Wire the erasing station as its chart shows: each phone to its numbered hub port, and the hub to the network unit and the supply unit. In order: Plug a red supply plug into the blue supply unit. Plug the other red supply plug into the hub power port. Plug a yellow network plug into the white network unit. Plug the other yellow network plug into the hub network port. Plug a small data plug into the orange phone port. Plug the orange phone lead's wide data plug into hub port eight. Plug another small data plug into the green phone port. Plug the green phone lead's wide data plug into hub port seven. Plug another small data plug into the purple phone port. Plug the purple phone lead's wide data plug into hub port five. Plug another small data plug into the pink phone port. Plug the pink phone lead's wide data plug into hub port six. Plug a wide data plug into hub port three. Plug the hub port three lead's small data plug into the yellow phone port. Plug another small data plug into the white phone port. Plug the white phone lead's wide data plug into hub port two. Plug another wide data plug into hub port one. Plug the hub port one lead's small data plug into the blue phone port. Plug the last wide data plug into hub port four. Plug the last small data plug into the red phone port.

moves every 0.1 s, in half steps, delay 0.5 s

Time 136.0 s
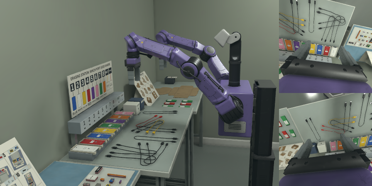C514 R540574737500600500471500404094e618551737 L492571618500600500471500404094e563550588

hold
R500496500 L500496500
R500484500e500486500 L500484500e500486500
R500468500e500468500 L500468500e500468500
R500452500e500452500 L500450500e500452500
R502438499e498442494 L502436499e496450505
R502434499e498442494 L502434499e495450506
R502436499e498442494 L500436500e495450506
R500442500e499444498 L500444500e497448502
R500446500e500446500 L498446501e500446500
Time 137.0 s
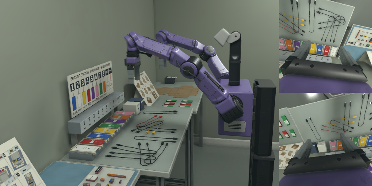C514 R540571737500600500471500404094e617550736 L492569618500600500471500404094e562549588

R500446500e500446500 L500446500e500444500
R500446500e500446500 L500446500e500444500
R500446500e500446500 L500446500e502444499
R500446500e500446500 L500446500e502444499
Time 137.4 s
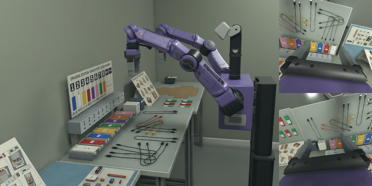C514 R540562737500600500471500404094e617540736 L492560618500600500471500404094e562540589

R500452500e502448506 L500452500e504440495
R500464500e504456509 L500464500e507444492
hold
hold
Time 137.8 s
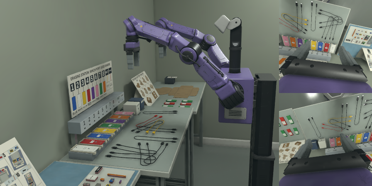C514 R540552737500600500471500404094e617531736 L492550618500600500471500404094e562531589

hold
hold
hold
L499504496500498500500
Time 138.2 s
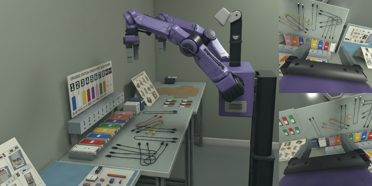C514 R540545737500600500471500404094e617522736 L492542618500600500470500404094e562522589

L499514488499494498500
L495530476498490497500
L493546465496486495500
L491566452495482494500e506492458
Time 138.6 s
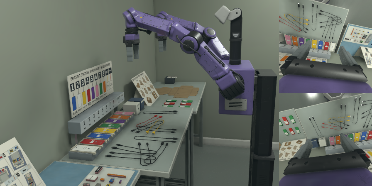C514 R540543737500600500471500404094e618521737 L492541618500600500471500404094e563520588

L493586440495480494500e507490447
L497602430494478495500e510490437
L502618423494480495500e515490434
L512632420493484498500e517492430
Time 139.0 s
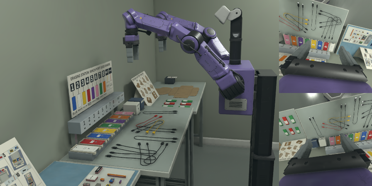C514 R540543737500600500471500404094e618521737 L491543617501600499473499404094e563519587

L524642422493490498500e520494427
L537648429494498502500e523498425
L547648439497504502500e523500425
L558646454498510504500e523504428
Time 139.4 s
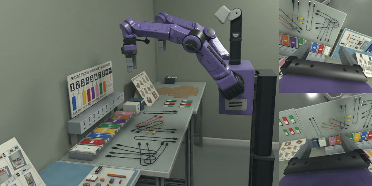C514 R540543737500600500471500404094e618521737 L490554609504600497482498402094e564518579

L567638469502514503500e521506432
L574624484506520505500e520510437
L573608497509522506500e521510444
L570590507509522506500e518510451
